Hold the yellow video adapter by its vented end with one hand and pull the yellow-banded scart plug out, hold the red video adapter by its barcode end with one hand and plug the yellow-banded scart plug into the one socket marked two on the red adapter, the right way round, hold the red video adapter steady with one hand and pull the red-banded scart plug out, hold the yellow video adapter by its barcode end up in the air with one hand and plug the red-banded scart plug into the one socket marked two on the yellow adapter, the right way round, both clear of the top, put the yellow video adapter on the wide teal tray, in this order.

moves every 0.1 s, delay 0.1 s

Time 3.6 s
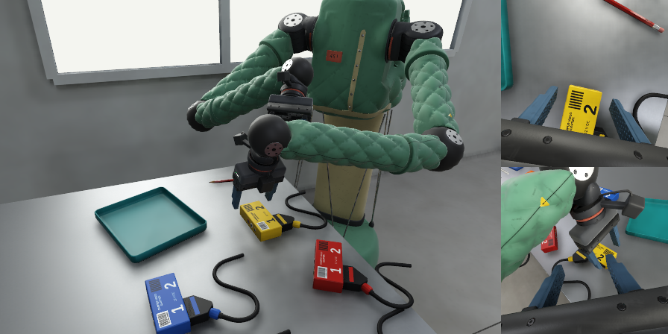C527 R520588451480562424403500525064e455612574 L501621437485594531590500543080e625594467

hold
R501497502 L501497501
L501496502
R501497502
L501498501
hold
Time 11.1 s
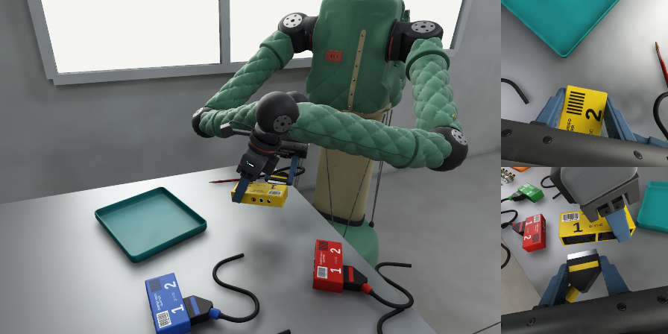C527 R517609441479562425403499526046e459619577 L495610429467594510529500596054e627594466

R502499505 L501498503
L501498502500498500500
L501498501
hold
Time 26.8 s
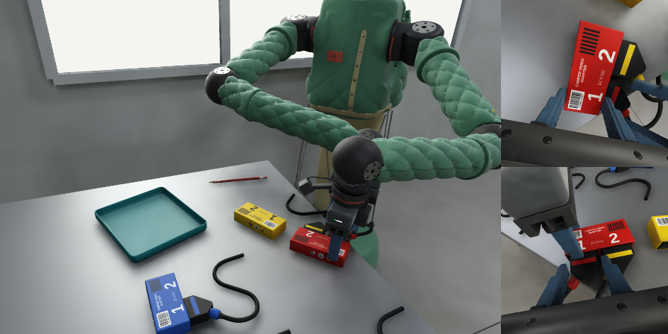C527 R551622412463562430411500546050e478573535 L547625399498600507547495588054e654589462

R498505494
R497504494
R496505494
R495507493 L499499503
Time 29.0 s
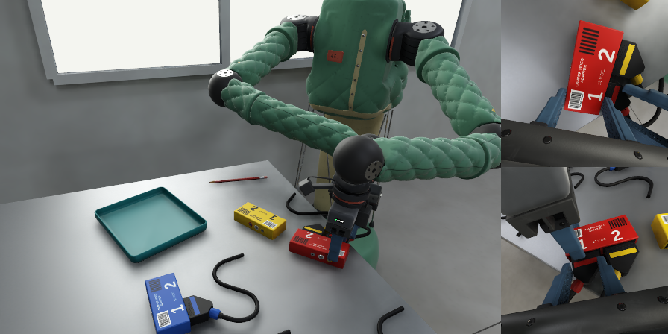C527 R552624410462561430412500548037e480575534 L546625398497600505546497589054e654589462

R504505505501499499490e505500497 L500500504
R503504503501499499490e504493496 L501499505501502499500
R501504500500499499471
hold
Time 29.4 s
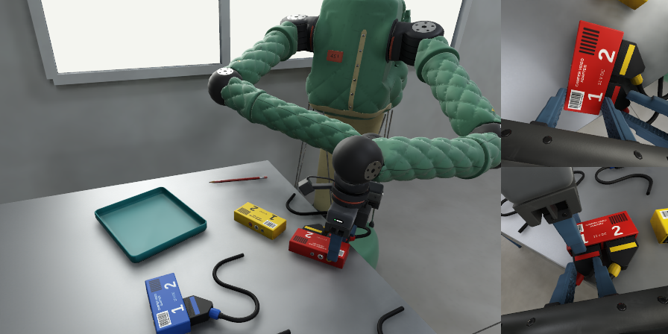C527 R553624412463561430412501548019e480571534 L546625398497600505547497588054e654589462

R498500499500500500500 L500499501500500500500
hold
R500500502 L500498500
hold
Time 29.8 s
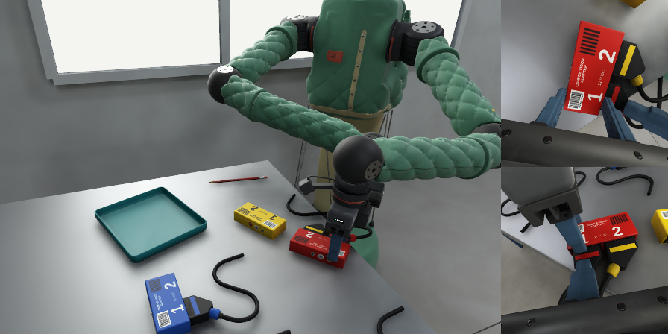C527 R554624412463561430412501547000e480571533 L546625398497600505547497588054e654589462

hold
R498495504501500500500
R497491506502500500540
R497491504501500500540
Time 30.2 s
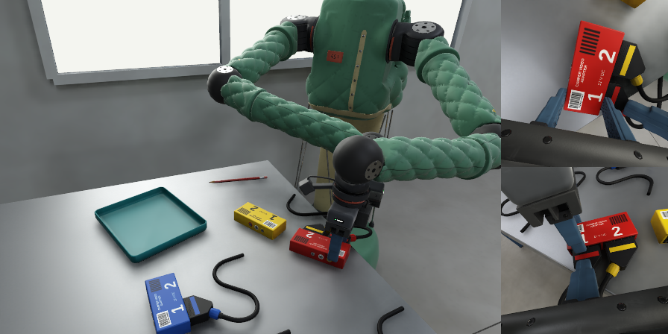C527 R553623413463561431412500547000e479570534 L546625398497600505547497588054e655589462

R499496501500500500540
R498500499500500500523
R498502497
L500498501
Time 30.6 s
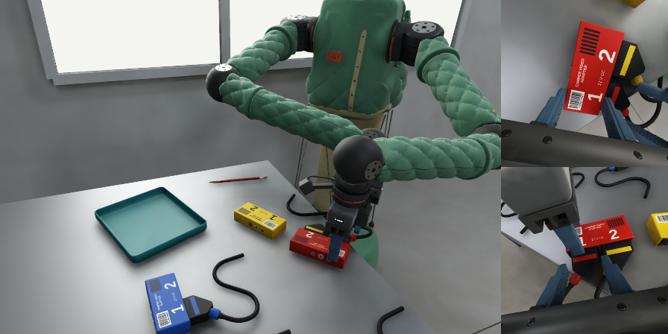C527 R552622412463562431412500547051e479570534 L546625398497600505547497588054e655589462

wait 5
R500499501
hold
hold
hold
R500498500
R499499498499500500500
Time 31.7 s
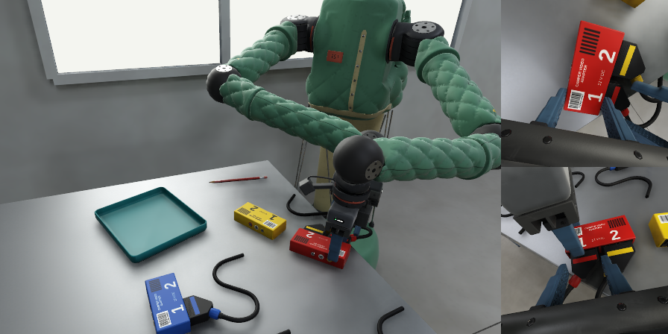C527 R552623412463562431412500547051e479570534 L547625398497600505547497588054e655589462

R498501497
R497503496
R496504495
R496504495
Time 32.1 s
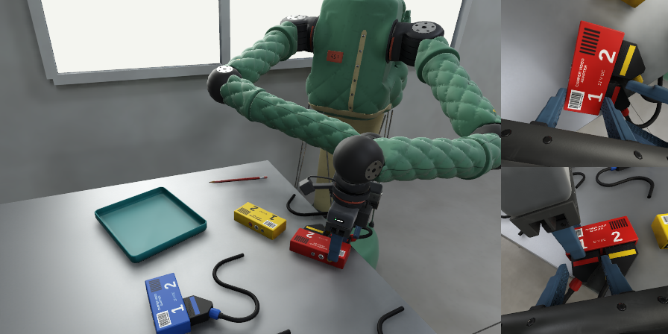C527 R551624409463561431412500547051e480571533 L547625398497600505548497588054e655589462

R498502498
hold
hold
R499501499498501501500e507499496
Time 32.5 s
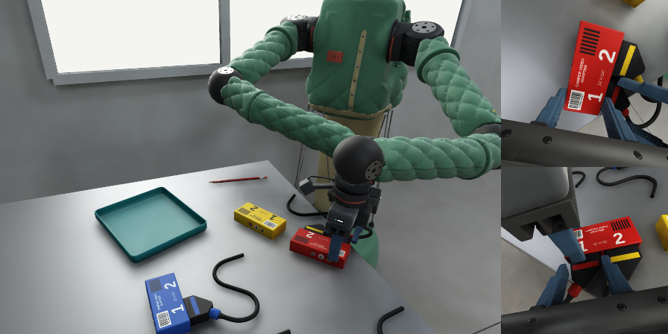C527 R551625408463561431412500547051e481572533 L547625398497600505548497588054e655588462

R498503497496501502500e508496495
R498502497496500502500e507494495
R497501499496500502500e506496496
R498500500
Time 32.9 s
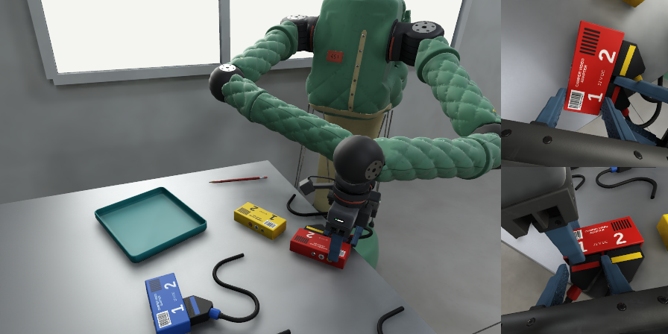C527 R550627407460556428412500548051e482568532 L547625398497600505548497588054e655588462

hold
hold
R500498501500500500460
R500498501500500500460
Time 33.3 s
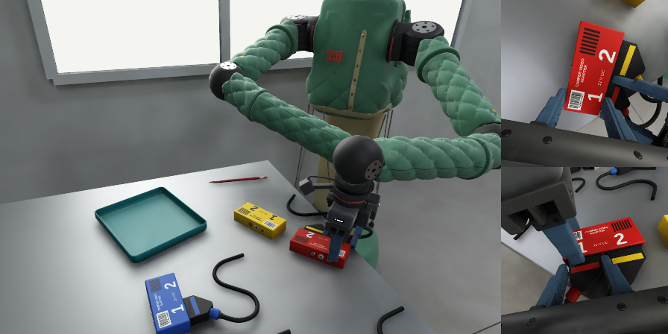C527 R550627407460556427412500548049e482568532 L547625398497600505548497588054e655588462

R500498501500499500460
R500498501500499500490
R500498502500500500490
R501497503503500498490
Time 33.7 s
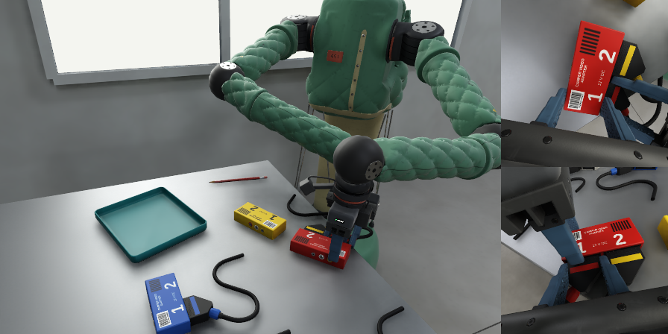C527 R549627407460556427412500548046e482568532 L547625398497600505548497588054e655588462

R501496504506500496500 L499498500499499500500
R501496505505499497500 L498498499498499501500
R502497506 L497499498
R504497507501500499500 L498499497
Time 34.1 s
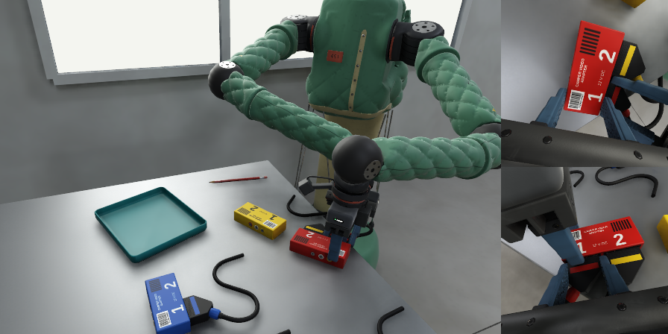C527 R549627407462561431412500548046e481567532 L546625398498600505547496588054e654588462

R505496509 L498498497497499502500
R506496510
R506496511 L498498496
R507496511
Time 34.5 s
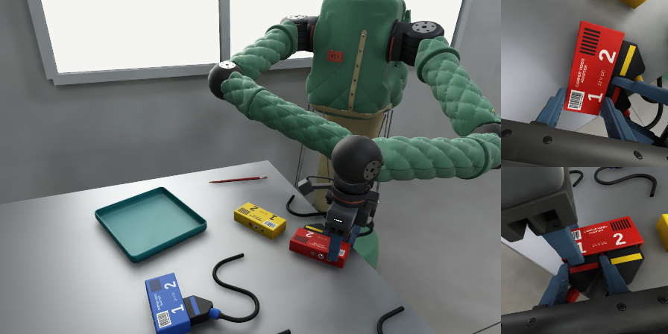C527 R549627408462561431413500548046e481567532 L546625398498600506547496588054e654588462

R508497511 L498499496
R507497509 L499499499498500502500
R502498504 L501499503
R502498502 L501499503501501499500
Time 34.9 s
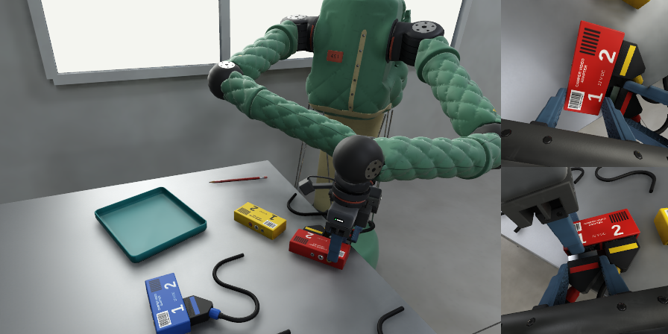C527 R552626410463562431412500548046e481567532 L546625398496600504547499588054e655588462

R503498501499500500500e507501496 L501499503
L500498503501500500500
R501498501
L500498502
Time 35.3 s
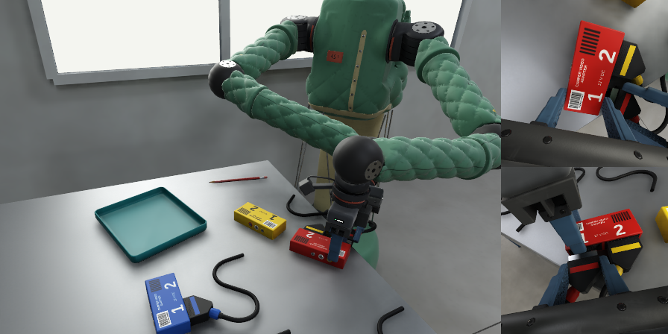C527 R553627410463562431412500548046e481566532 L546625398497600505547497588054e655588462

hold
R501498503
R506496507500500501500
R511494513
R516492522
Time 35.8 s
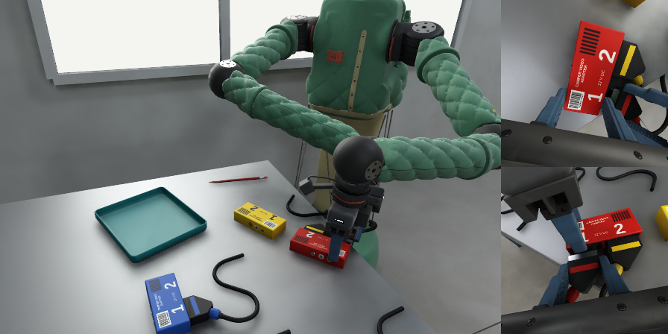C527 R555626412462561431412500548046e482566532 L547625398497600505547497588054e655588462

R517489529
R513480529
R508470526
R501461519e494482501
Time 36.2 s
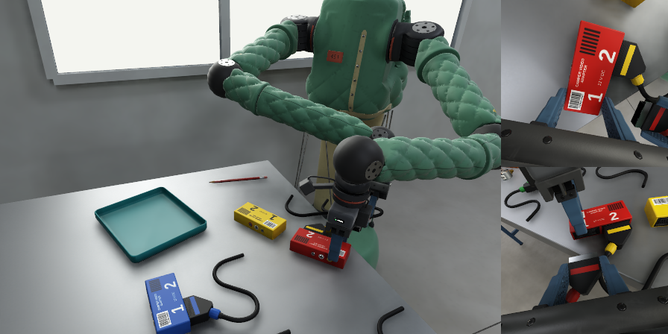C527 R561620423462561430412500548046e479563533 L547625398497600505547497588054e655588462

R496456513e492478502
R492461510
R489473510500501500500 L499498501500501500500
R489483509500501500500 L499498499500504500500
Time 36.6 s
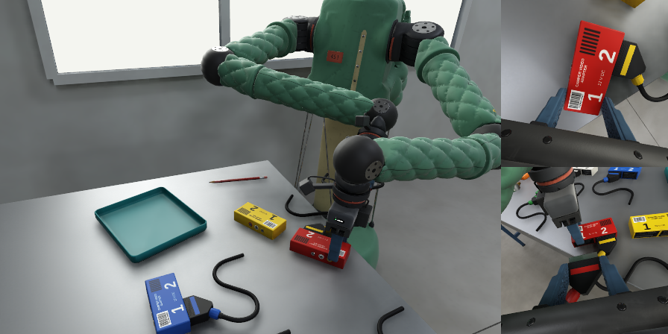C527 R559604428462561431412500548046e474555535 L547625398497600505547497588054e655589462

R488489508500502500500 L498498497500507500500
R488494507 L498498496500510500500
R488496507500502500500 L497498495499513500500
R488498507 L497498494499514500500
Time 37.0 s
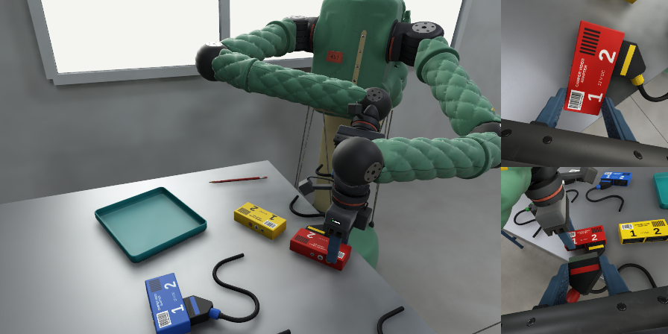C527 R553601431460561432414500550046e470553537 L546625396498600505560497580054e653587461

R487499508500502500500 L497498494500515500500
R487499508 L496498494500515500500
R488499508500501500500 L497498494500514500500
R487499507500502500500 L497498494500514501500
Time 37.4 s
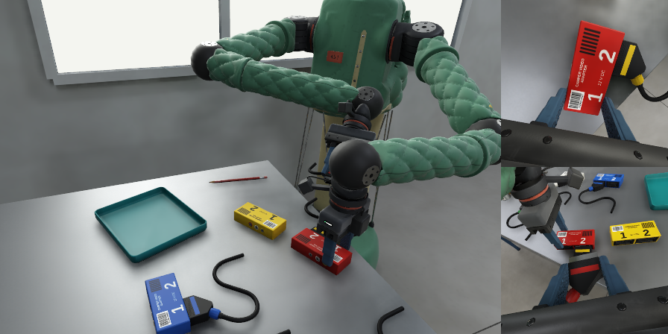C527 R549601434459561432414500552046e466554540 L544625393500600506574496567054e649584460

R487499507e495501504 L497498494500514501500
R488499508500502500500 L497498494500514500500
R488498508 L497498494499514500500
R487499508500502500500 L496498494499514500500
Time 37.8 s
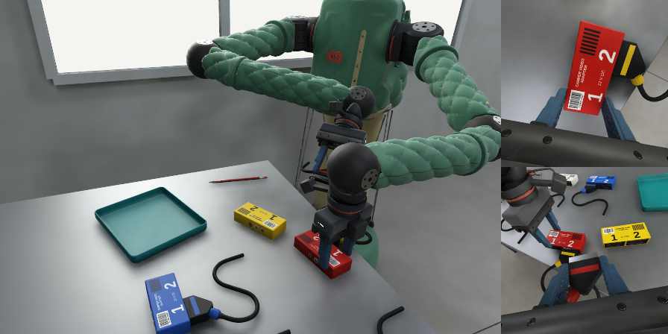C527 R543601436457561434416500554046e462553543 L544625390501600506586496550054e646581460

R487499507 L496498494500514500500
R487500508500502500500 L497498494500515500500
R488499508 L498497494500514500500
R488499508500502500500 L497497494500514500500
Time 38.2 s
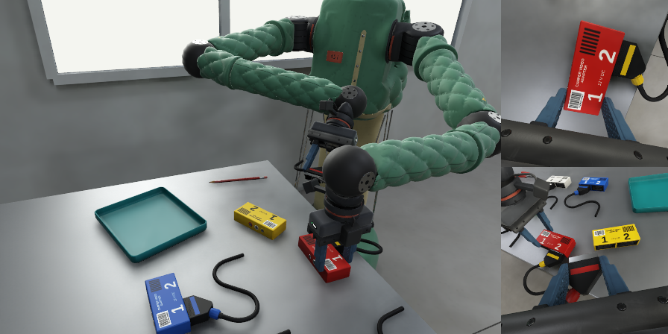C527 R538602439456561435417500556046e458554546 L542625386502600505595497531054e643579459

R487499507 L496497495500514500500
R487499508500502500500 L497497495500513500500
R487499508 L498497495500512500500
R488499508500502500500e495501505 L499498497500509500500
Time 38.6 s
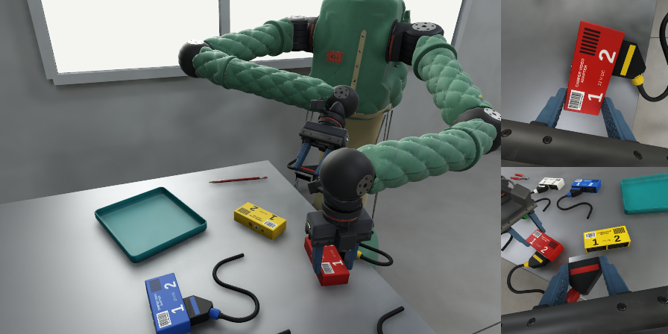C527 R533602442454561436419500558046e455554550 L541625383503600505599497512054e640576459

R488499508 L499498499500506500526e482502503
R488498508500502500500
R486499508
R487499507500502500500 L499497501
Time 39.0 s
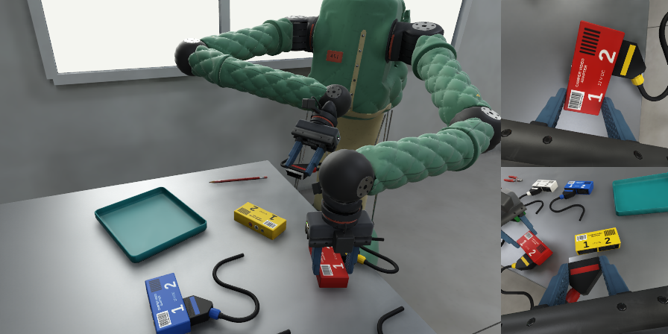C527 R527602444453561437420500560046e451553553 L541625382503600505600497504067e639577459

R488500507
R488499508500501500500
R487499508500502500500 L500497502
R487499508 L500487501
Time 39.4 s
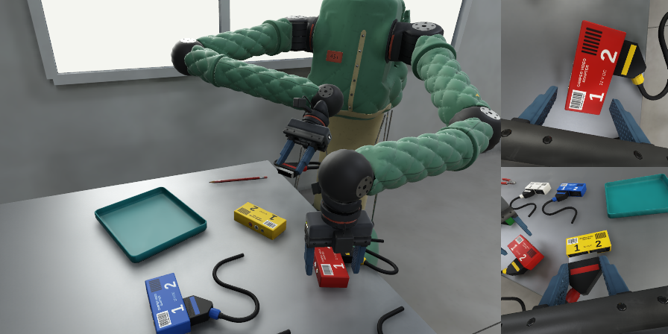C527 R522603447451561438421500562046e448554556 L541625382503600505600497504080e639577459

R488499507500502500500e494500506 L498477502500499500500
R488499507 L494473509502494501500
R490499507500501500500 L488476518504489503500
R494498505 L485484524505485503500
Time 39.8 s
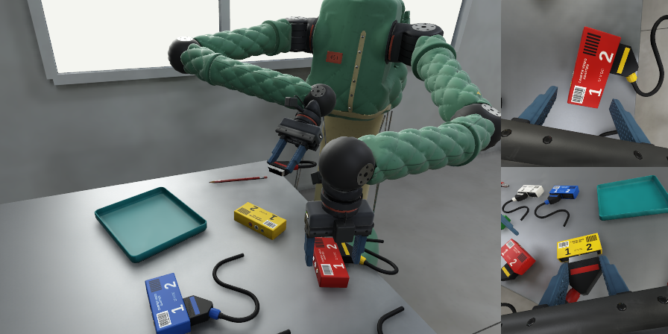C527 R517603449450561439423500563046e445553560 L539617384502600507599498510080e638574459

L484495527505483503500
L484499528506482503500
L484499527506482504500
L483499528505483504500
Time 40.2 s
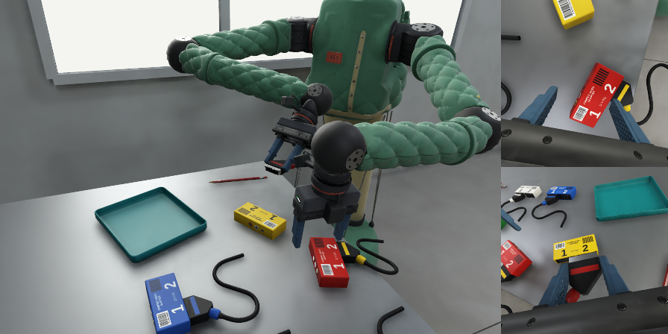C527 R516603450450561439423500564046e445553560 L532615395494599514594501534080e639579460

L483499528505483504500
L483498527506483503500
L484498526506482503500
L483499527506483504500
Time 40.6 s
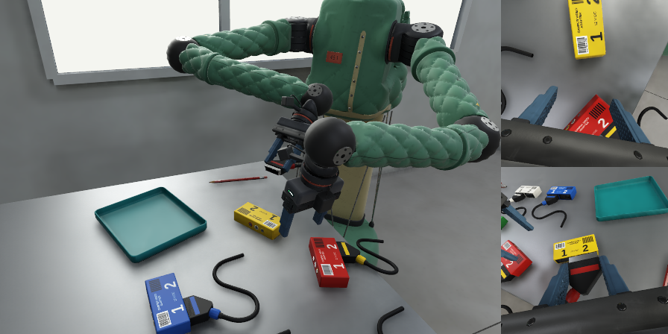C527 R516603450450561439423500564046e445553560 L525615406485597519582502558080e640585461

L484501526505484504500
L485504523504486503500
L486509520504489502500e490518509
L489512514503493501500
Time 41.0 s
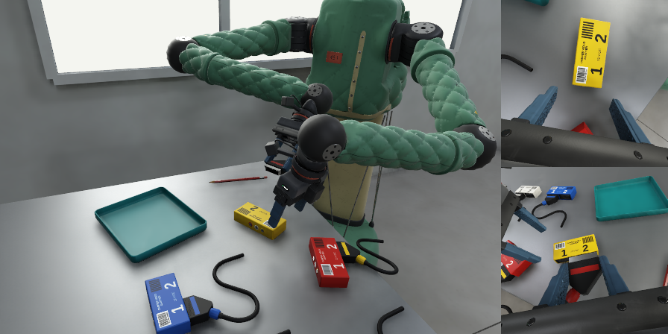C527 R516603450450561439423500564046e445553560 L518616416476595521567501574080e641593464

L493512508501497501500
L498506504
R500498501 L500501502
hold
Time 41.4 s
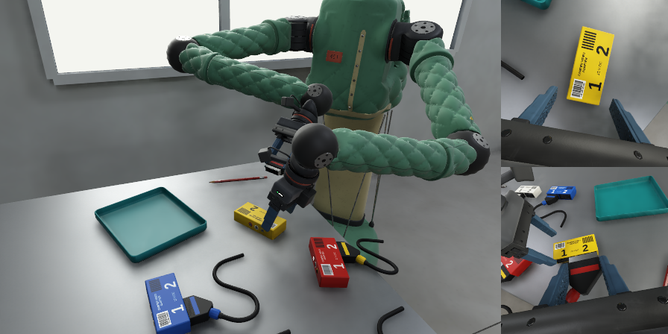C527 R516603450450562439423500564046e445553560 L516621419474594522563500577080e640595465

hold
L498504503500500500490
L496510505
L495514506
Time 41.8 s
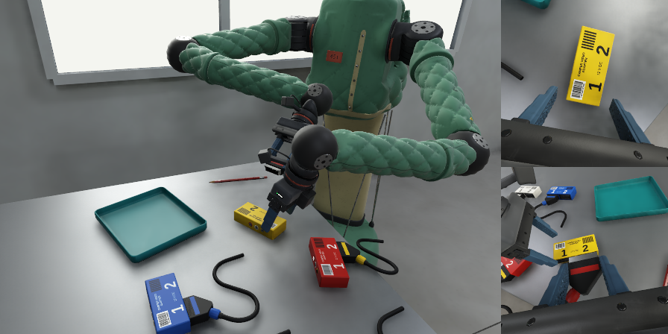C527 R516603450450561439423500564046e445553560 L515623419474594522563500577070e640596465

L496513505
L497510504
L498507503
hold
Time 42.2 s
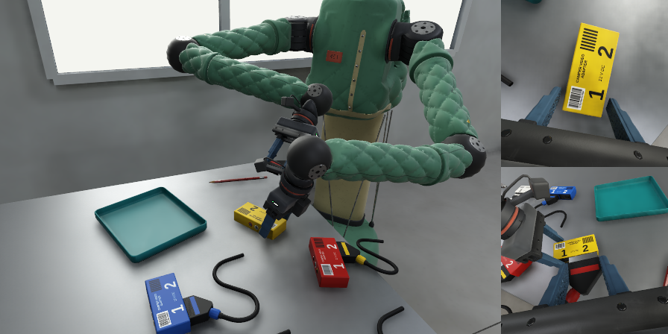C527 R516603450450561439423500564046e445553560 L514628421473594522563500577070e639598466

hold
L500498501500500500460
L500499501500500500460
L499499501500500500460
L500498502499500500460
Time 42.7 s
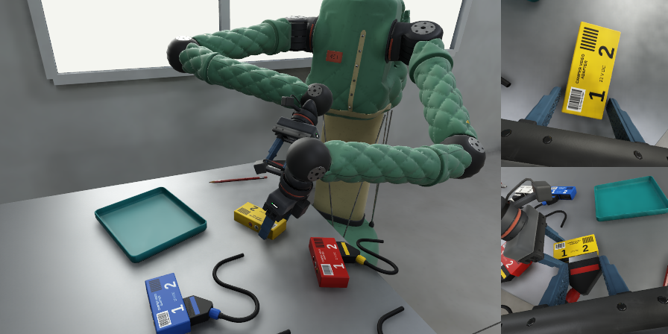C527 R516603450450561439423500564046e445553560 L514629421473594522563500577056e639599466

L500498502499500500490
L500498501500500500490
L500497501500500500490
L500489501
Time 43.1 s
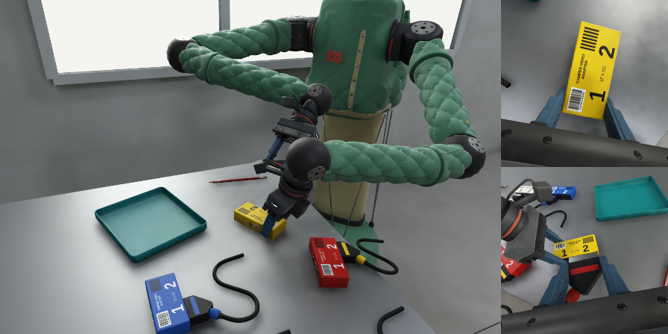C527 R516603450450561439423500564046e445553560 L513629421474594522563500577054e639599466

R500498501 L500480501
R497499498 L500468501
R494500495 L500462502
R491502491501500499500 L499463502
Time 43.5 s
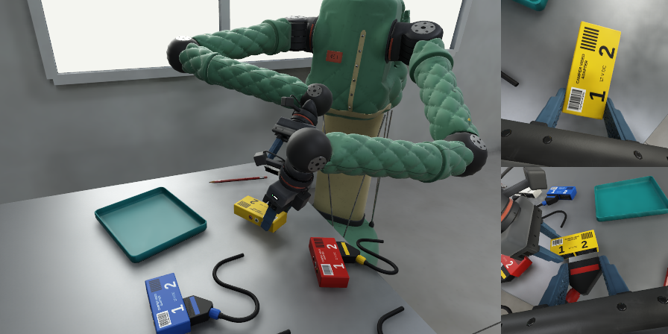C527 R515603448450562439423500564046e445553560 L513617421473594521563501577054e639593464

R489503489 L500470501e487490498
R490503489501500499500 L500477500
R492502491501500499500 L500485501
R494500494 L500491502
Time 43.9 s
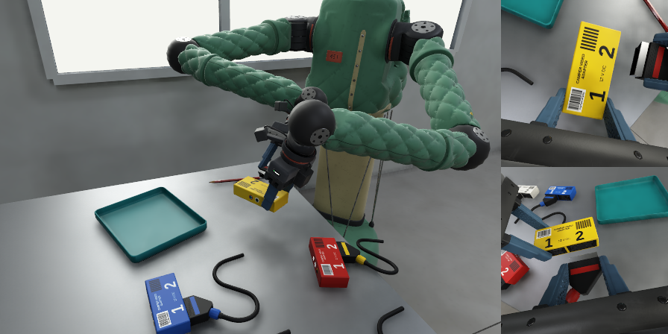C527 R510605443451563441423500564046e445554560 L513608420474594521563500577054e638590463

R496500497
hold
hold
hold
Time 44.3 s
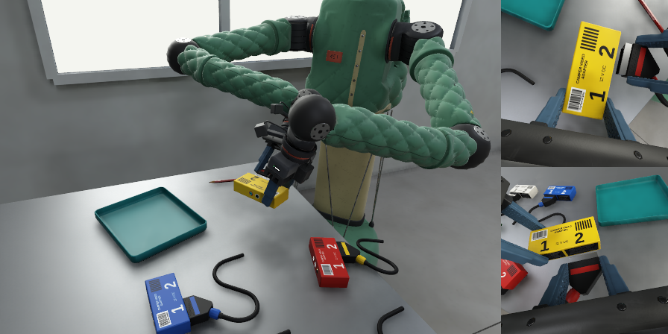C527 R509606442451563441423500564046e445554560 L513608421474594521563500577054e638590463

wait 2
R499497500
R498496499499500500500
R497496498
R497498498
R497498498
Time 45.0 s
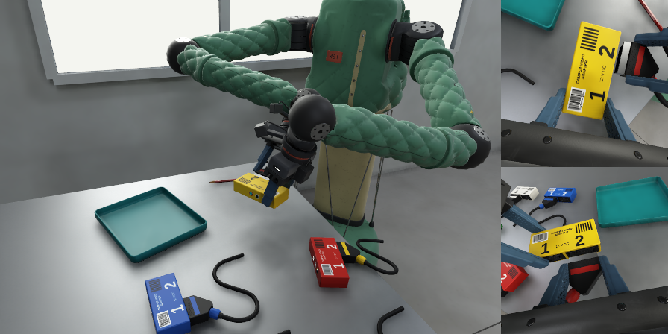C527 R508605441451563440423500564046e444554560 L513608421474594521563500577054e638590463

R498498498
R498498498
R498499499 L500498502500501500500
R498499499 L500498502500502500500
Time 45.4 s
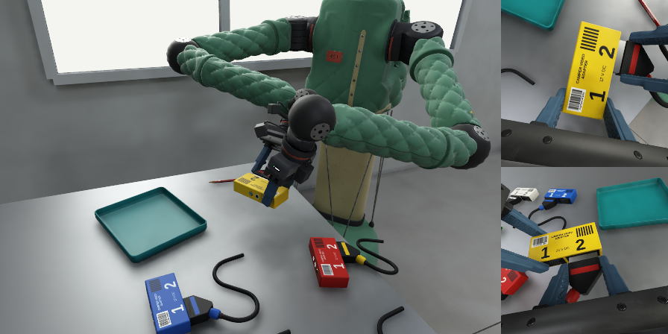C527 R507605440451563440423500564046e444554560 L514608421474594521563500577054e638590463

R498499499499500500500 L501498502501503500500
R497499498 L501498503501504500500
R496499497 L501498504501505499500
R494499496499500501500 L502497505501507499500
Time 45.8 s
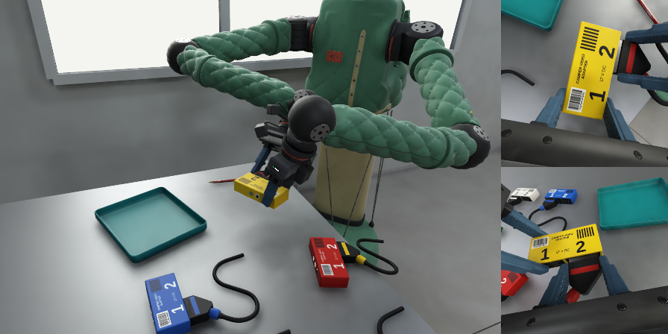C527 R507605439451563440423501563046e444554560 L513608421474594522565500576054e637589463

R493499494 L503498506501509499500
R492500493 L504498507502511499500
R491500493498501501500 L504498507502511499500
L503497508502510499490
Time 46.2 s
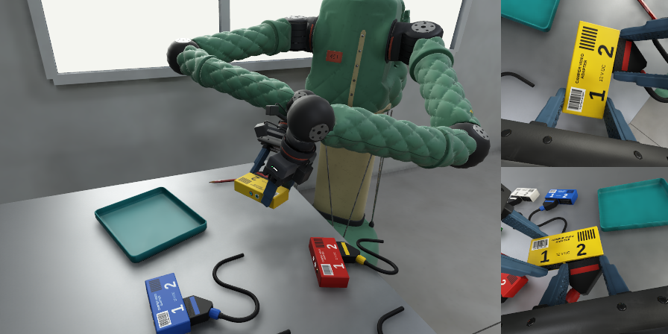C527 R506605438451563440423500564046e445555560 L514608420476594523569500572056e637588463

L502497508502507499490
R496499497499500501500 L501497507502502500490
R498499499 L499498505502497500500
R499498501500501500500 L498498503501495500500
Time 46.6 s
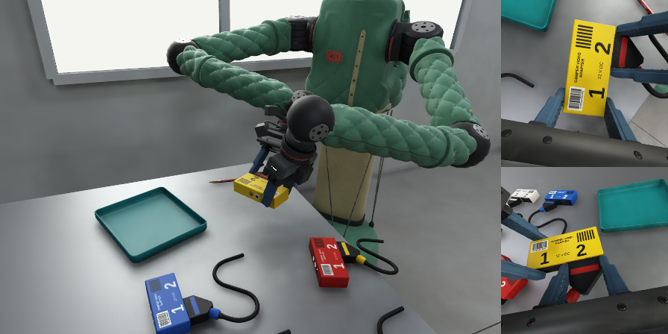C527 R506605438451563439423500563046e444555560 L514608420475594523568500573056e637589463

R501498502 L498498501500495501500
hold
R500498501 L501498502500500500500
R500498501 L501498502500501500500
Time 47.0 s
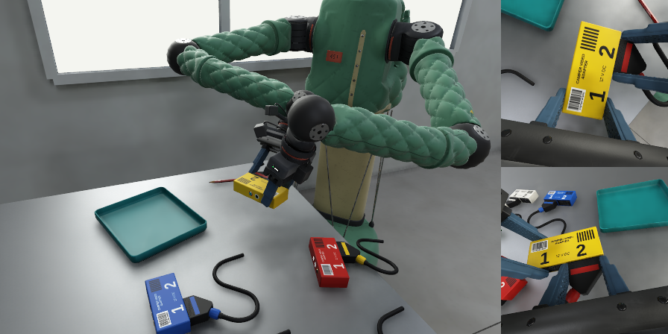C527 R506605438451563440423500564046e445555560 L513608421474594522564500577054e638589463

hold
L500498502
L500498502500501500490
R499499501500499500516
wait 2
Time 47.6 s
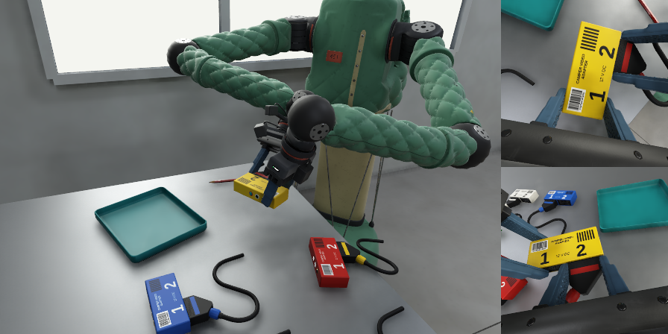C527 R506605438451563440423500563062e444555560 L513608421474594522564500577054e638589463

hold
R501497502500500500508
R505491508e502498498
R510485516e500494500 L499497501e490501502
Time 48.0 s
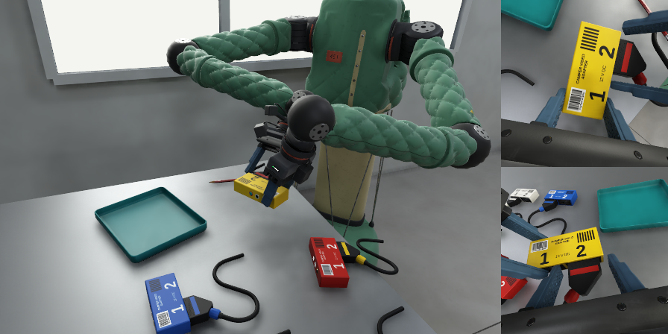C527 R507604439451563440423500563070e444554560 L513608421474594522565500576054e638589463

R509479528501500498500e494493507 L492497502500497500500
R502479538504500497500e486494516 L482499503500493500500
R486482542506500495500e479495527 L469496504500488500500
R472493543508500493500e473500537 L460499505500485500500
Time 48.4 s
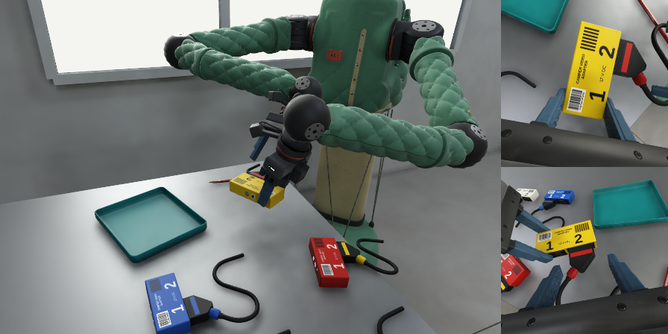C527 R508597451453566442423500563070e438550568 L508608421473594520559500581054e631590464

R465495542509500492500e472499542 L456495504500483500500e459494508
R464498544509500492500e474502544 L455500505500482500500
R466496543509500493500 L456495504500482501500
R467499544509500493500 L457499505500482501500
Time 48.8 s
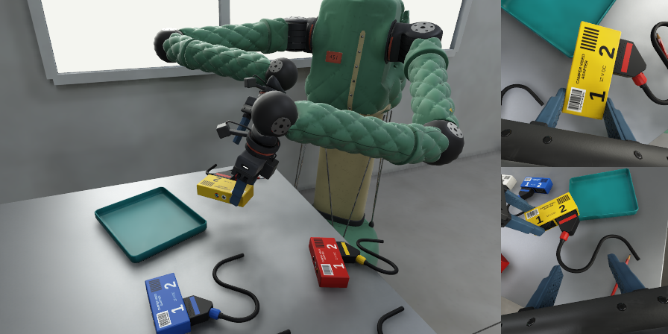C527 R494596469461578451423501563070e425548588 L489607422469594513537499593054e616587466

R467496542509500493500 L458497503500483501500
R468497541509501493500e482498545 L457498504500483500500
R472497535508501494500 L458498503499482500500
R477497529507500495500 L458497503499482500500
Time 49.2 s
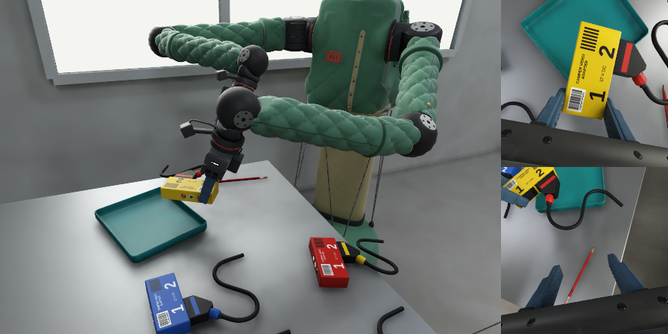C527 R478595488470588462423501564070e417547608 L468607424467594504509499600054e600582471

R485498521505500496500 L459501503500482501500
R491498513503500497500 L462505503500484501500e452492524
R497498507502500499500 L472514503499488501500
L484521502499492500500
